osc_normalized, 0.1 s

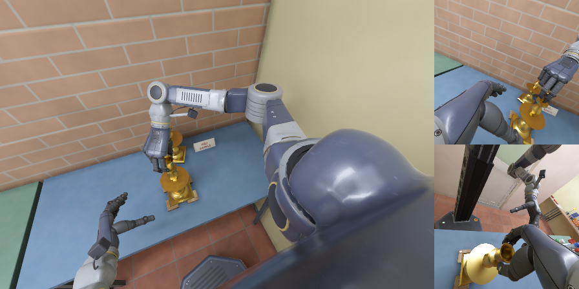R 467 -114 253, 0 0 -100, -64 77 0, 38, tips 15 20 124, 24 73 125, 6 73 125, -10 41 66, -21 39 59. L 386 33 241, 31 -78 -55, -94 -33 -6, 96, tips 15 12 123, 21 -106 124, 4 -106 125, -13 -107 122, -28 -104 102. Base. Camera 93 -48 761, 50 -39 -77, -61 -79 0

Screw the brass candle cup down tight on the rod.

[0.000, 0.000, 0.000, 0.003, 0.001, -0.019, 0.25, 0.004, 0.009, 0.000, 0.000, -0.011, 0.000, 0.000, -0.009, 0.001, 0.000, 0.000, 0.000, 0.000, 0.000, 0.000, 0.000, 0.000, 0.000, 0.000, 0.000, 0.000, -1.00, 0.000, 0.000, 0.000, 0.000, 0.000, 0.000, 0.000, 0.000, 0.000, 0.000, 0.000, 0.000, 0.000, 0.000, 0.000, 0.000, 0.000, 0.000]
